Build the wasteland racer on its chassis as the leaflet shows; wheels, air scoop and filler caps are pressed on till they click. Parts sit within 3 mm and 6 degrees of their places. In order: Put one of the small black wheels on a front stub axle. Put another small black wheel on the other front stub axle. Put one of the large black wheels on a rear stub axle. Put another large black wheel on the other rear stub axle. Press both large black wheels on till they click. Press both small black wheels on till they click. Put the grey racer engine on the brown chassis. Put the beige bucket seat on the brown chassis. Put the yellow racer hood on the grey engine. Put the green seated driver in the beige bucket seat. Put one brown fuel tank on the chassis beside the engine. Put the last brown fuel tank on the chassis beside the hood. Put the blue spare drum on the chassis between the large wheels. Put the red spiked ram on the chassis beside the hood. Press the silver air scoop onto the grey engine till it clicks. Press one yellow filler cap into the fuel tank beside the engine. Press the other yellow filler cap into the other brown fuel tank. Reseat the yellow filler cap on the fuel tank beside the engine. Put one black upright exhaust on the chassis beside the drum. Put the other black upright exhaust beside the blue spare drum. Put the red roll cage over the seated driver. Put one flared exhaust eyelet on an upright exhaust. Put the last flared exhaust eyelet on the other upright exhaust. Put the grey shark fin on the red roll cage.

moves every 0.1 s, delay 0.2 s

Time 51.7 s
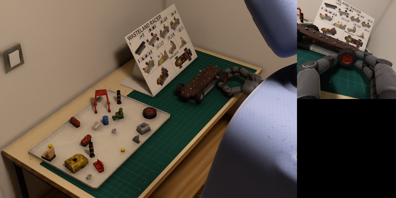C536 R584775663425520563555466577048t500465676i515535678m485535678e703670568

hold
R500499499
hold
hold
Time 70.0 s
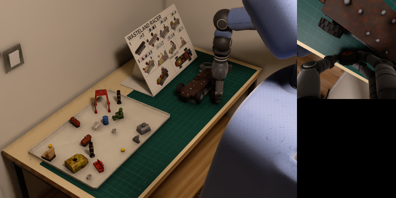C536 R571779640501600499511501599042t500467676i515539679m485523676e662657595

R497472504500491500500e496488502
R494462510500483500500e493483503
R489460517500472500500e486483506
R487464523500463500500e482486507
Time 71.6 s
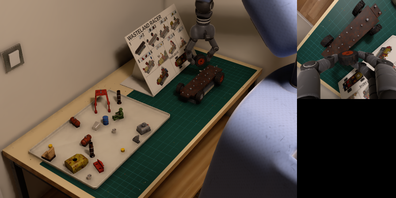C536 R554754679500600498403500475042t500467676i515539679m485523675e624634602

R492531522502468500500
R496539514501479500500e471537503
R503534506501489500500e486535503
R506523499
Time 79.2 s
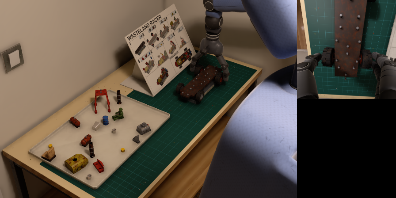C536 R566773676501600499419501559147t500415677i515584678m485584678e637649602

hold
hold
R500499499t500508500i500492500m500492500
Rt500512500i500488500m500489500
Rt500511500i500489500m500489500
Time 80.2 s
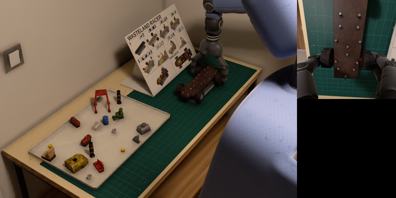C536 R566774676501600499419501559132t500423677i515577678m485577678e637649602

hold
Rt500528501i500475501m500475501
Rt500527501i500475501
Ri500474501
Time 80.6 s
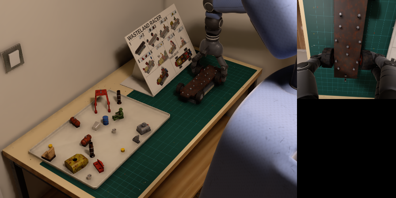C536 R566773676501600499419501559125t500427678i515574679m485574679e637649602

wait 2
Rt500525502i500476502m500477502
Rt500512502i500489502m500489502
Rt500499500i500501500m500501500
Rt500498500i500502500m500502500
Rt500497500i500502500m500502500
Rt500497500i500503500m500503500
Rt500497500i500503500m500503500
Rm500502500
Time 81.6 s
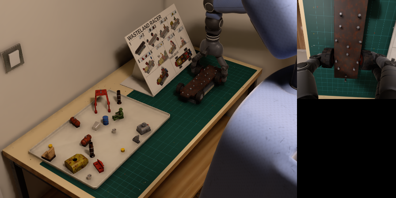C536 R567774676500600499419501559131t500423677i515577678m485577678e637650602

Rt500498500
Rt500498500i500501500
Rt500498499
Rm500501500
R500497498
R500496498
hold
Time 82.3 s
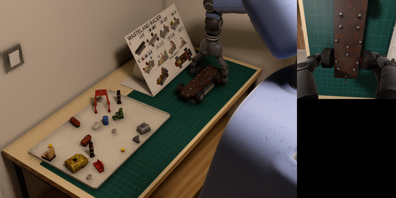C536 R566774676501600499419501559139t500419677i515580678m485580678e637650602

R500497499
hold
hold
R499497498
R498489495
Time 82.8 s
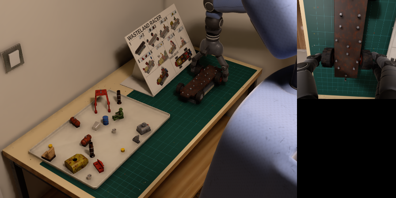C536 R567773676500600499419501559139t500419676i515580678m485580678e637649602

R495480490
R487475480e502488500
R480475470e499486499
R473478462e495482500
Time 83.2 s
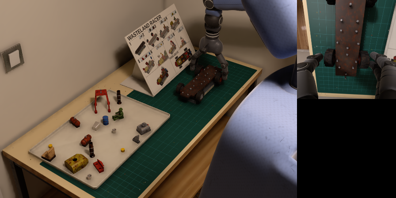C536 R565768674500600499419501559139t500419676i515580678m485580678e638648601

R472484457e495485500
R469485457
R471493456
R472497460
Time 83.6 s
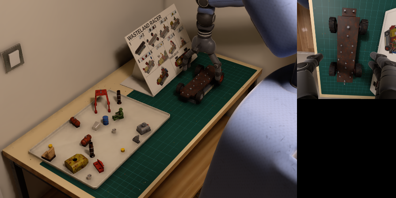C536 R553760658500600500419500559139t500419676i515580678m485580678e639639601

R475502464
R484508475e490504502
R491511486
R497507495
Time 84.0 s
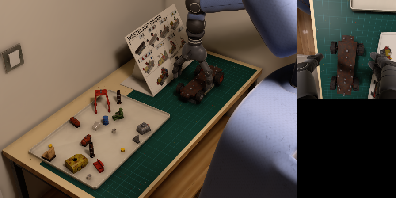C536 R542760643501600500419501559139t500419676i515580678m485580678e637640601

R499503497500500500500
hold
R500498498
hold
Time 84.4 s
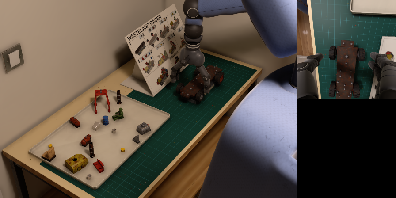C536 R541764641501600499419501559139t500419676i515580678m485580678e635641602

hold
R500502499
R500507499
R500510498
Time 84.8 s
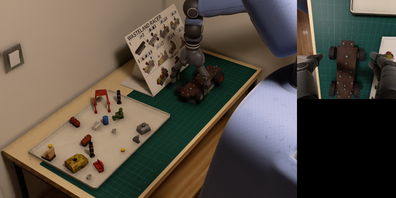C536 R541764641501600499419501559139t500419676i515580678m485580678e635641602

R499511498
R500511499
R500511499
R500509499
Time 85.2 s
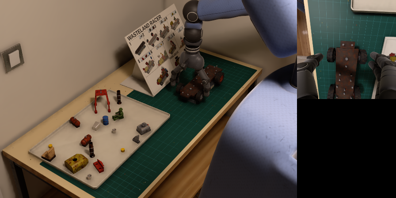C536 R541769641501600499419501559139t500419676i515580678m485580678e634643602

R500507498
R500504498
hold
hold
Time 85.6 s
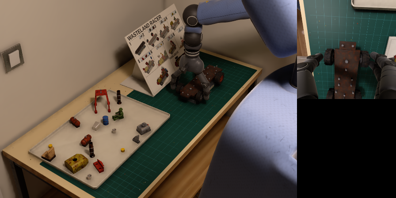C536 R541773641501600499419501559139t500419676i515580678m485580678e633646602

hold
Rt500509500i500491500m500492500
Rt500513500i500488500m500489500
R500499499i500488500m500489500
Rt500507500i500488500m500489500
Rt500498500i500499500m500501500
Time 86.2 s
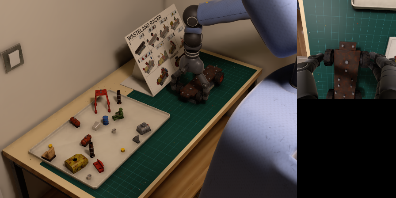C536 R541773641501600499419501559126t500426677i515573678m485574678e633646602

Rt500500502i500495501m500496501
Rt500512503i500488502m500489502
Rt500524502i500478501m500479501
Rt500525501i500476501m500478501
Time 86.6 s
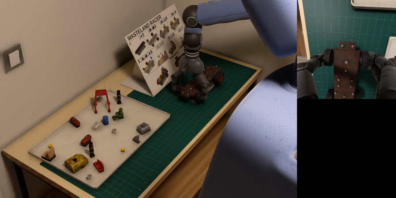C536 R541773641501600499419501559120t500428677i515570678m485570678e633646602

R500499498t500528499i500473500m500474500
Ri500473500m500474500
hold
hold
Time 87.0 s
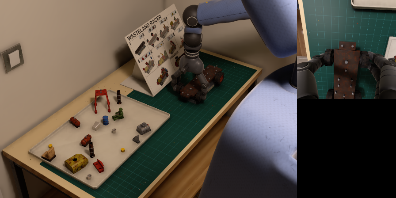C536 R541773641501600499419501559113t500432678i515567678m485567679e633646602

hold
Rt500525500i500475500m500476500
Rt500512501i500488501m500488501
Rt500499500i500500501m500501500
Rt500498500i500502500m500502500
Rt500497500i500503500m500503500
R500498498t500497500i500503500m500503500
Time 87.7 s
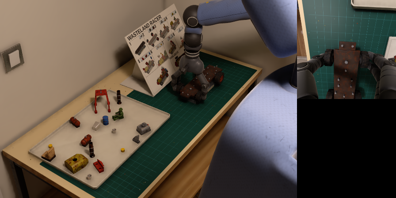C536 R541773641500600500419500559117t500430677i515569678m485569678e633646602

Rt500495500i500505500m500505500
hold
Ri500502500m500502500
hold
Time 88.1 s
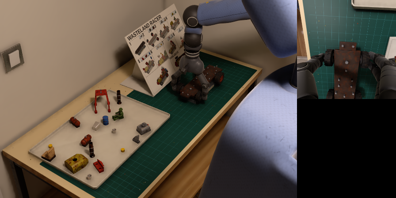C536 R541773641501600499419501559124t500426677i515573678m485573679e633646602

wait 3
R500497499
hold
R500497498
hold
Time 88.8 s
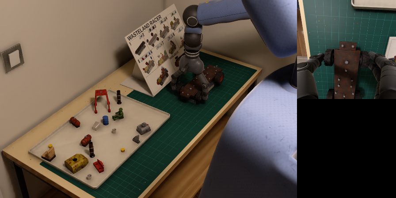C536 R541773641501600499419501559127t500425677i515574678m485574679e633646602

hold
R500498499
hold
hold
R500499499
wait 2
R499497499
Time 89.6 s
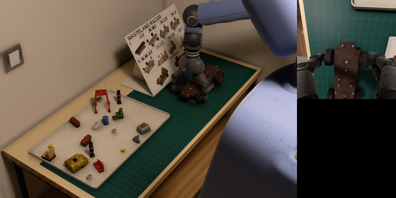C536 R541773641501600499419501559127t500425677i515574678m485574679e633646602

R499490499
R500483498
R501478498e503489499
R501477499
R500483499
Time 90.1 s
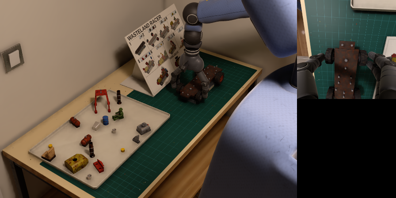C536 R541770641501600499419501559127t500425677i515574678m485574679e634644602

hold
hold
R499499499
hold
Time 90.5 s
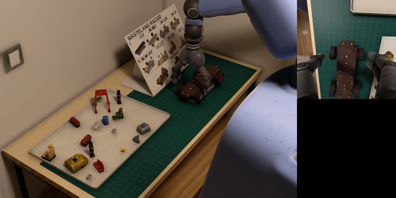C536 R541764641501600500419501559127t500425677i515574678m485574679e635641602

hold
R496491493500496500500t500508500i500492500m500493500
R489486487500491500500t500512500i500489500m500489500
R478486476500483500500t500511499i500489499m500489499
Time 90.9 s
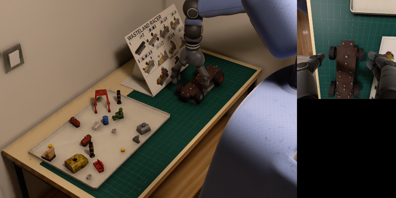C536 R541764641501600499419501559127t500425677i515574678m485574679e634641602

R470491467500476500500i500489500m500489500e480492502
R464494461500472500500t500504500i500488500m500489500
R462496460500471500500t500504500i500487500m500488500
R462499459500471500500t500506500i500488500m500488500
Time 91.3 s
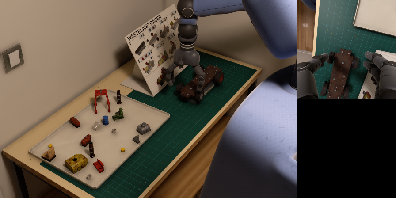C536 R532760632500600500408500538103t500436677i515562678m485562678e630638602

R462501459500471500500t500508500i500488500m500488500e466498502
R463502459500472500500t500509500i500488500m500488500e464497501
R462503459500473500500t500509500i500490500m500489500e461496499
R462505459500473500500t500510500i500495500m500495500e460500498
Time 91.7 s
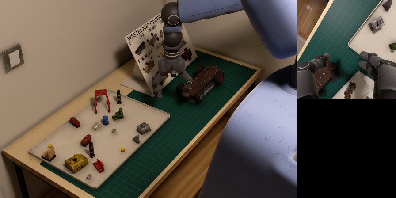C536 R516760616501600500400501496083t500442677i515547678m485548678e616636603

R463505461500474500500t500511500i500496500m500496500e460501497
R465507463499478501500t500502500i500499500m500499500e464504497
R470511466499482501500t500506499i500493499m500492499e466506496
R479512476500489500500t500504500i500499500m500498500e474508497
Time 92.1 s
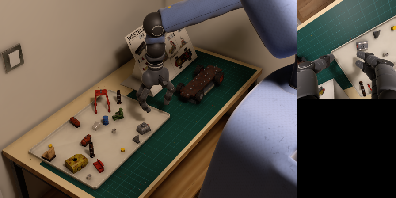C536 R500762599501600501409501458063t500454677i515539678m485539678e599634602

R488512486500496500500t500505500
R495507494500499501500t500503500i500499500m500499500
R499502497t500502500i500501500m500502500
Ri500501500
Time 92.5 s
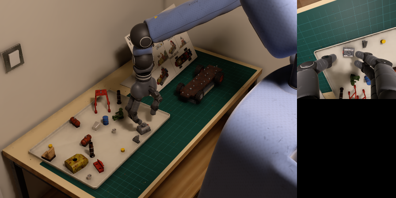C536 R490767589501600500418501442054t500459677i515536678m485535678e587636601

hold
hold
R499501499
R500505498
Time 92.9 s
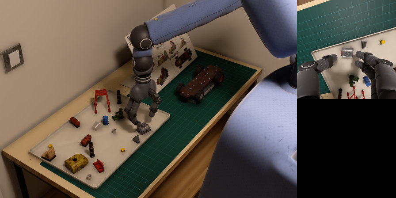C536 R490768589500600500419500442053t500461677i515536678m485537678e587637601

R500510498
R500515498
R500518498
R500517498
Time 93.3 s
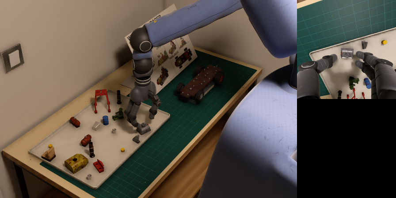C536 R489772589500600500419500442053t500461677i515537678m485537678e587639601

R500513499
R500509499
hold
hold
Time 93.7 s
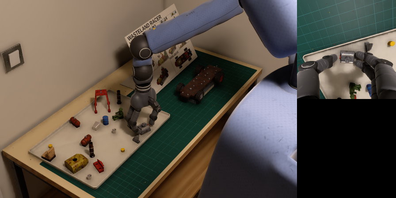C536 R490779589500600500419500442053t500461677i515537678m485537678e585644602

hold
R500499498t500508500i500495500m500492500
R500500498t500510500m500490500
Rt500505500m500495500
Ri500495500m500499500
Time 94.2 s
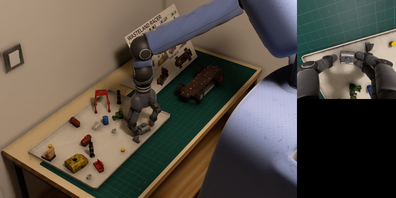C536 R490780589500600500419500442051t500463677i515536678m485536678e585644602

R500499499t500503499i500499500m500498499
Rt500509498i500495499m500493499
Rt500515496i500492498m500489497
R500497499t500516495i500490497m500487497
